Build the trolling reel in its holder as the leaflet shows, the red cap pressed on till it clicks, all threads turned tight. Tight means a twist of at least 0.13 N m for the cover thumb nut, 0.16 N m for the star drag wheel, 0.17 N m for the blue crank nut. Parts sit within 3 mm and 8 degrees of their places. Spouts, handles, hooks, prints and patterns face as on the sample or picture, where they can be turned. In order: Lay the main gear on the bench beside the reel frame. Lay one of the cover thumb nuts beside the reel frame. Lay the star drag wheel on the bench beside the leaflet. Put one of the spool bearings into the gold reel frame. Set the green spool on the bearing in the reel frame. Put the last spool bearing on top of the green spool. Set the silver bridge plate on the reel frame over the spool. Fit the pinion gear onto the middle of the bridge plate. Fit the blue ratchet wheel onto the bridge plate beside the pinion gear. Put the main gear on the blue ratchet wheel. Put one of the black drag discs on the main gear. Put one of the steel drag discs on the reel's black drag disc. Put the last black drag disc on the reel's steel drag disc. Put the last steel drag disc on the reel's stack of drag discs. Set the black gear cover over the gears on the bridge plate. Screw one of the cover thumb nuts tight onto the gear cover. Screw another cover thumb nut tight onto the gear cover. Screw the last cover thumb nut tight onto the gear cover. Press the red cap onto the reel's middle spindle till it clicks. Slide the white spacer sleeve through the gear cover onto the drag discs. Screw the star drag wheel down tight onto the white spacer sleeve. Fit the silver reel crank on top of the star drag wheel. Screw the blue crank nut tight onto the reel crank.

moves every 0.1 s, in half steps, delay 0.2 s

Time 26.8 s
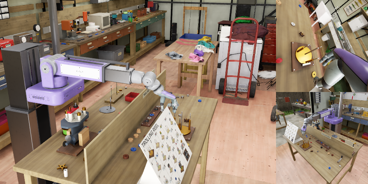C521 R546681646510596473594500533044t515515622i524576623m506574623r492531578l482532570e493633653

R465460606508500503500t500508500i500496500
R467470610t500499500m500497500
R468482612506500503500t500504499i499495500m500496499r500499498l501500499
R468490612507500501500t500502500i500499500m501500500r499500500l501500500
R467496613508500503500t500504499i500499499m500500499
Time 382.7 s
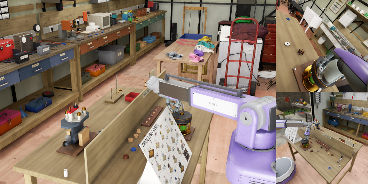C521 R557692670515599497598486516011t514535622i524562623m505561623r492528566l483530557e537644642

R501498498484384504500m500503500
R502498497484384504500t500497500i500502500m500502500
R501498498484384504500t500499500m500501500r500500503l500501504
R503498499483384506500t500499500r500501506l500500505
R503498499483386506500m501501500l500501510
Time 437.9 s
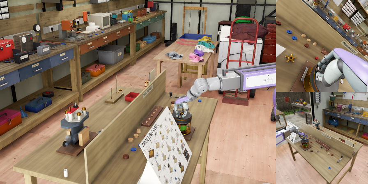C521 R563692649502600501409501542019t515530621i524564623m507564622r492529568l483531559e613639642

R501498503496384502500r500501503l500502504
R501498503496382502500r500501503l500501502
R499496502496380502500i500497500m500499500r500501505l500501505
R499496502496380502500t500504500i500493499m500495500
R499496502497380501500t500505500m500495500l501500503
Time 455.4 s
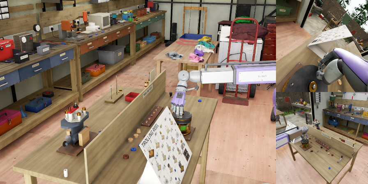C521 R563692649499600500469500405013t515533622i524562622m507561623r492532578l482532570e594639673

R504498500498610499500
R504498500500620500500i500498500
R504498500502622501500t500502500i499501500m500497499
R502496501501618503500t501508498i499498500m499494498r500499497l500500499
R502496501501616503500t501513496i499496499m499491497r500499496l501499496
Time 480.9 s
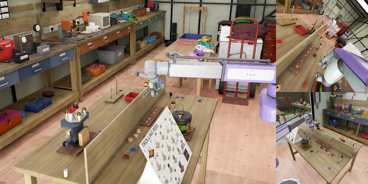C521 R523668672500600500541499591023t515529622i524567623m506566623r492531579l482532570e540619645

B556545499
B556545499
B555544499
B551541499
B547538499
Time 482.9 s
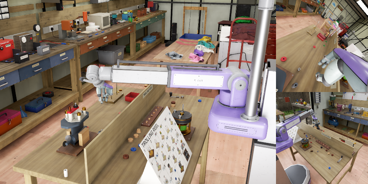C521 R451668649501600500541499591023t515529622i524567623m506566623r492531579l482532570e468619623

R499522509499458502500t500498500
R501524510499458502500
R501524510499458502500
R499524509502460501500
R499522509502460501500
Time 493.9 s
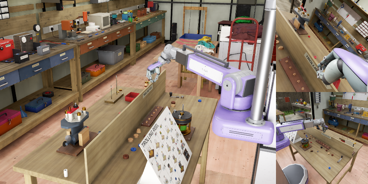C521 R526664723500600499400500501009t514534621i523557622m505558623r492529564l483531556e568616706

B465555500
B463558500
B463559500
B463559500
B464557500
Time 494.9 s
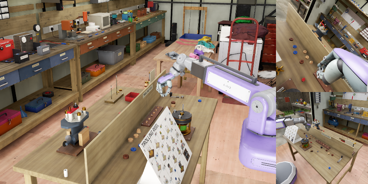C521 R539663658500600500400500502009t514534621i523557622m505558623r492529564l483531556e581616641

B481530500
B486522501
B490515500
B495508500
hold
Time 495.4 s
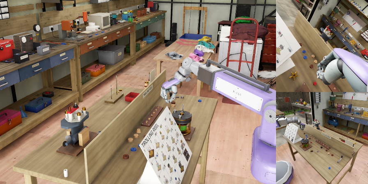C521 R543663639500600500400500502009t514534621i523557622m505558623r492529564l483531556e585616621

hold
hold
hold
hold
R521512515
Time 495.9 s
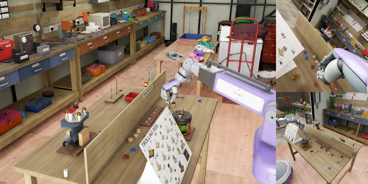C521 R544664636500600499400500501009t514534621i523557622m505558623r492529564l483531556e585616618

R543526533
R568542550
R583552556
R592558557
R593560555t501512496m500493497
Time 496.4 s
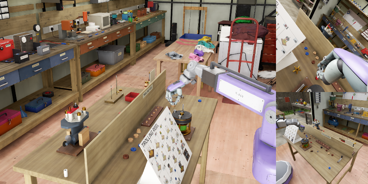C521 R553670642500600499400500501009t514534621i523557622m505558623r492529564l483531556e591620623

R590558556t501514495i499495498m500492496
R585554557503498499500t501516494i499494498m500491495
R572546552t501517494i499493498
R553534541t501518493i499492498m500490495
R528518524t501519492i498491497m500489495
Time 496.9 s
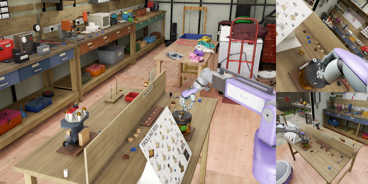C521 R575684657499600500400499501008t515534621i524557622m506558622r492529564l483531556e610632635

Rt501518492
Rt501517493i498493497m500490495
hold
hold
R501506498t502518493i498491498m499488495
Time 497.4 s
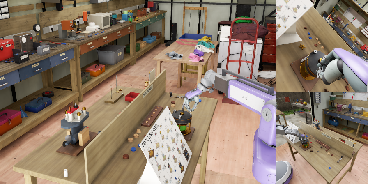C521 R580688661500600500400500500008t514535621i524557621m507559622r492529564l483531556e615636640

R501514498
R501518498
R500514500
Rt502517493i498494498m499490495
Rt501515494i498495498m499491495
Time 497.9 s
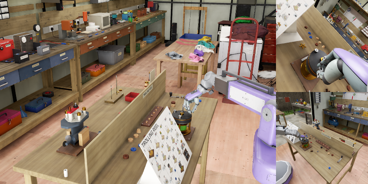C521 R580690661500600500400500500008t515534622i524556622m507558623r492529564l483531556e615638640

Rt501509497i499498499m499494497
hold
hold
R499504497t500511496i499495499
R499508497m500493497
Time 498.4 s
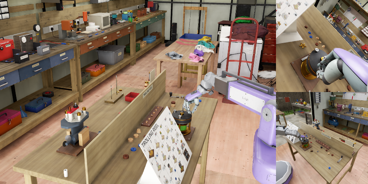C521 R580691661500600500400500500009t515534622i524557622m506558622r492529564l483531556e615639640

hold
R500502500498500499500t501512496
Rt501513495
hold
Rt501512496i499496499
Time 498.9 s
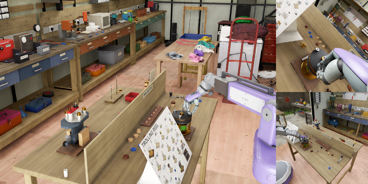C521 R580692661500600500400500501008t515534622i524557622m506558622r492529564l483531556e615640640

R501498498500524500500t500511496m500494497
R501498498500566500500i499497499
R501498498500600500500t500510496
R501498498503612499500t501511496i499496499m499493497
R500496500503616499500t503512496i499495499m499492497
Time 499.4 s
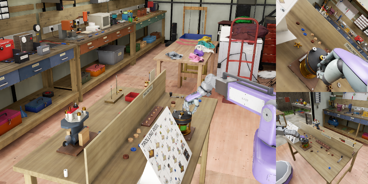C521 R580692661500600499404501528008t514534621i524557622m507559622r492529564l483531556e615639636

R500496500501616498500t503513495i499494498m499490496
R500496500500616500500
R500496500503616499500
R501496498503616499500m500491496
R500496500501616498500
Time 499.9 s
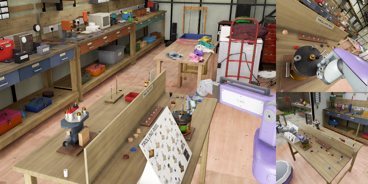C521 R580692661499600498469502595008t515535621i525557622m506559623r492529564l483531556e606639615

R502496501501618498500
R502496501502618497500
R500496500499616497500
R500496500499616497500
R501496498498616499500
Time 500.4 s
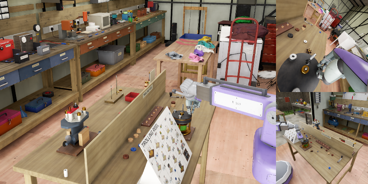C521 R580692661499600500562500579008t516535621i525557622m506559623r492529564l483531556e584639615

R501496498498616499500
R500496500497594498500t500506498i499497499m500496498
R500496500497554498500t499500500i500499500m500501500r500500501
R501496498498496499500t500499500i500501500r500500501
R503496499500440500500r500500499
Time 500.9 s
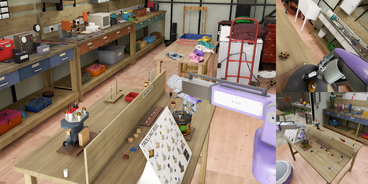C521 R580692661499600501600501506008t516535621i525558622m506559623r492529564l483531556e568639635

R502496497500402500500t500499500i500501500m500500499r500500499
R501496498500386500500t500499500i500501500m500501500
R501498498500382500500t500498500i500502500m500502500
R501498498502382501500m500502500
R501498498502384501500
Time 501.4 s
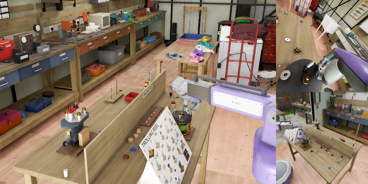C521 R580692661500600499581501559013t516532622i525560622m506561623r493529565l483531556e573639624

R501498498502384501500t500499500i500502500m500503500r499501506l499500506
R503500499502384501500i499502501r499501507l499500505
R503500499502384501500i499502501r499500505l499501509
R503498499501384503500i499502500r500501503l500501505
R502496501501384503500i499501500r500501503l500501504
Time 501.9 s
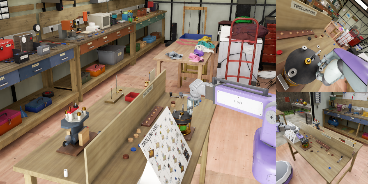C521 R580692661501600499496502600018t516531622i525563623m506565623r492530570l482531561e595639612

R501496503502384504500i500501500r500501503l500501503
R501498503501384503500t499500500i500501500r499501503
R502498501501384503500t499503500i500498500m500497500r499501504l500501505
R501498503498382503500t500504500i500496499m500495500
R497498501498406503500i500496500m501497501
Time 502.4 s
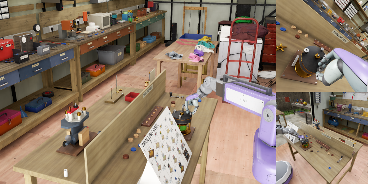C521 R580692661502600500415502553019t515530622i524564623m506564623r491531575l482532567e612639623

R496498500499442502500t500504500i500501500m501502500
R499498497500500500500t500499500m500499500
R501498498498560499500t500505499i499500500m500497499r500499498l501500500
R499500497498600499500t501510496i499496499m500494498r501499496l501499497
R499500497500614500500t502512495i499494498m500494497l502499496
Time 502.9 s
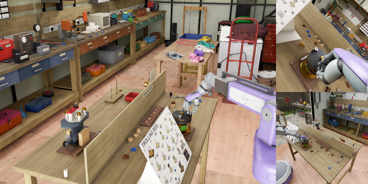C521 R580692661500600500401500511014t515533622i524564623m506561623r491532578l482533570e615639639

R498500499502616501500t502512495m499493496r500499496
R498498499502616501500t502512496i499495499m499492497r500499496l502500496
R498498499502616501500t502512496r500499496l501499496
R498498499503616499500r500499496l501499496
R498498499501616498500r500499496l500499496
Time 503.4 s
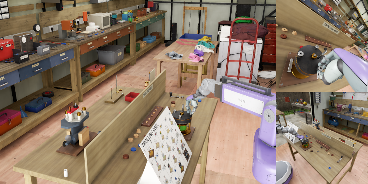C521 R580692661500600498451501587010t515535621i523561622m506559622r492530573l483531564e609639618

R497498501501616498500i500494499r500499496l501500496
R499498502501618498500r500499496
R499498502502618497500r500499496l500500498
R499498502501616498500r500500496l500500498
R499498502499616497500
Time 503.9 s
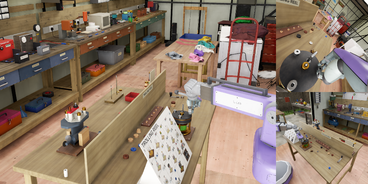C521 R580692661499600499545501589010t515535621i524561623m506559623r492529568l484531558e588639613

R499498502498618499500
R499498502498618499500t502513495r500500497
R502498501499594497500
R502498501498552496500
hold
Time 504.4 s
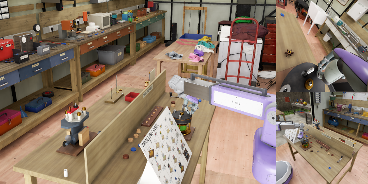C521 R580692661498600501598501522010t515535621i524560622m506559623r492529565l483531556e569639630

hold
R502498501500502500500t502508497i499498499m500496498
R500498500500496500500t501503499i500499500m500499499r500500499
R500498500499460502500t500499500i500501500m500501500r500500501
R501498498499418502500r499500500
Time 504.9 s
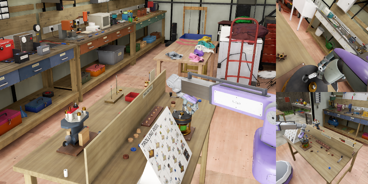C521 R580692661500600500600500499010t515534621i524561622m506559623r492528564l483531556e567640637

R501498498502392501500t500499500i500501500r500500499
R501498498502386501500t500499500i500501500m500501500r500500499
R501498498502384501500t500497500i500503500m500503500
R501498498502384501500t500497500m500504500
R501498498502384501500
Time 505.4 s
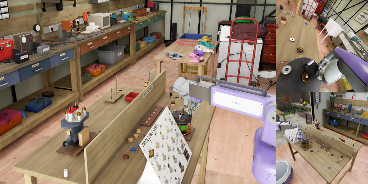C521 R580692661500600499575501566014t515532622i524562623m506561623r492528565l483531556e575639622

R503498499502386501500i500502500r500500503l500500502
R501500498502384501500i500501500r499502509l499500508
R501500498501384503500l499500507
R503498499501384503500r499501505l499501510
R503496502501384503500r500502505l500502507
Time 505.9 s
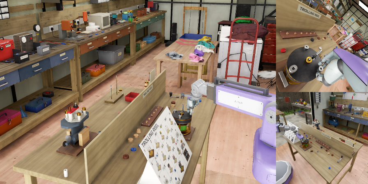C521 R580692660501600499486501599020t515530621i524565623m506564623r492529570l483530561e597639612

R501498503501384503500m500501500r500501503l500502506
R499498502500386504500t500501500m500499500r500501503l500501504
R499498502498386503500t500504500i500497500m500495500
R500498500498390503500
R496498500498422503500t500504501i500496500m501502501
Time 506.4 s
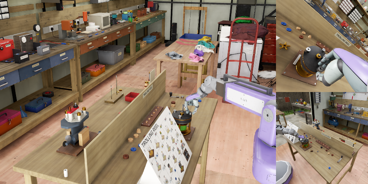C521 R580692661502600500411501545018t515530621i524565623m505562622r491531578l482532569e613639625

R497498498497468501500t500503500i500496499
R499498497498532499500t500499500
R499500497498582499500i500498500
R499500497500610500500t500503499i500503501m500498499
R500498500502616501500t501509497i499500500m499496498r500500498l501500499
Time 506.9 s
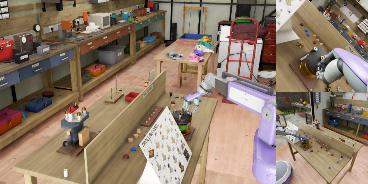C521 R580692661501600500401501511013t515533622i524560622m506562623r491531578l482532570e615639638

R499500502500618500500t502515495i499497499m499492496r500499496l501499496
R500498500500618500500t502515495i499494499m499491497l502499496
R499498502502618501500r500499496l502499496
R499498502503618499500r500499496l502500496
R499498502501616498500r500499496l501500496
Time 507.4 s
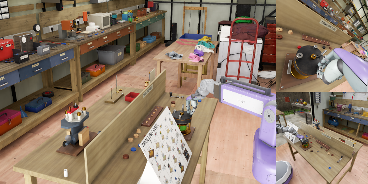C521 R580692660500600498460502592010t515536621i524561623m506562623r492530575l483531566e607639616

R499498502501616498500m500492496r500499496l501499496
R499498502501616498500r500499496l500499496
R502498501502618497500
R502498501499618497500m500493497r500499496
R502498501499618497500r500499496l500501499
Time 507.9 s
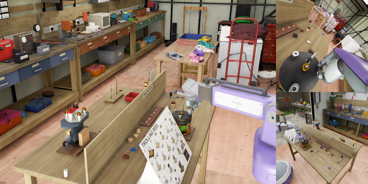C521 R580692660498600499545501589009t514536621i524560622m506561623r492529570l484530561e586639614

R502498501499616497500
R502498501499608497500r500500496l501501499
R503496499498574499500
R503496499498532499500
R504498498498508499500t502511496i499497499m499495498r500501497
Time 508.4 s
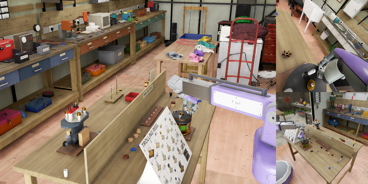C521 R579692661499600501600500506009t514536621i524560622m506560622r492528566l483531557e568639633

R503498499t502513495i499496499
Rm500494498
R503498499500502500500t501507497i499498499m500497499r500500499
Rt500499500i500499500m501500500r500500501
R501498498500480500500i500501500m500501500
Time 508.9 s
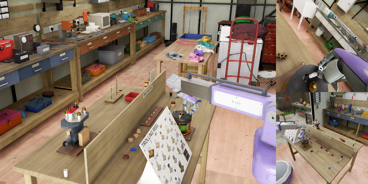C521 R579692661500600500600500499009t514536621i524560622m506560622r492529564l484531557e567640637

R501498498500438500500m500501500
R501498498500402500500t500499500i500501500m500501500
R501498498500388500500i500501500m500502500
R501498498502384501500t500497499i500503500m500504499
R501498498502384501500t500498500m500503500
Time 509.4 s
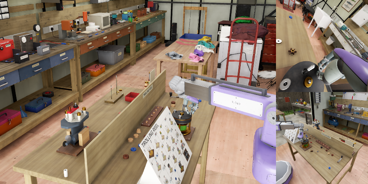C521 R580692661500600499591500542013t514533622i524562623m506562623r493529566l484531557e570639628

R501498498502384501500t500498500i500503500m500501500r499500503l500500502
R501498498502384501500r499501505l499500505
R503500499501384503500r499501505l499501510
R503498499501386503500t501499500
R502498501501384503500r500501503l500501505
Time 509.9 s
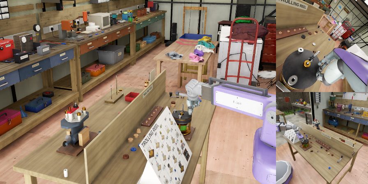C521 R579692661501600499525501597019t514531621i524565623m506565622r492529568l483531559e590639613

R502498501501386503500r500501503
R501498503501384503500m500501500r500501503l500501502
R501498503501384503500r500501503l500501502
R501496503500384504500t500502500i500494499m500497500r500501503l500501504
R501498503498384503500t500504501i500493499
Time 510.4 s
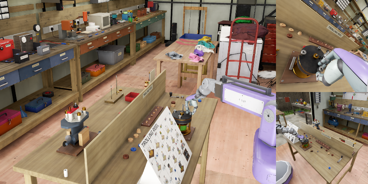C521 R580692660502600500427502568020t515530622i524566623m506565622r492531575l482532567e610639619

R496496500498404503500m501497501
R494498499499444502500t500504500i499499500m501503501
R498498496498500499500t500502499i499499500m501500500
R499500497498558499500t501507497i499497499m500497499r500499497l500500499
R499500497498598499500t501512495i499493498m499494497r500499496l501499496
